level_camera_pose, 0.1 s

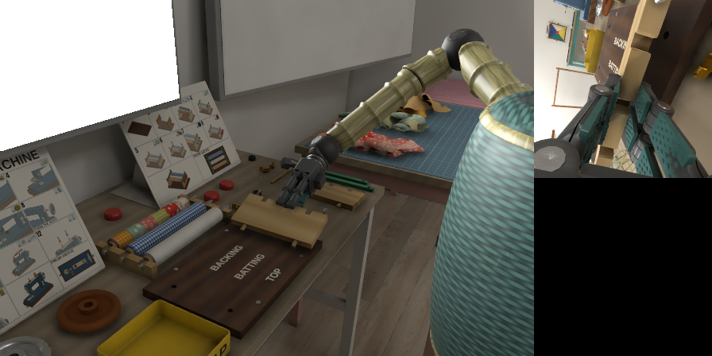R 79 575 1108, -46 35 -82, 17 94 31, 18. Base. Camera 1394, 2 41 91, 100 -4 0
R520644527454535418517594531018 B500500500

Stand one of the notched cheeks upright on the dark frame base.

R520643527454534418516594530008
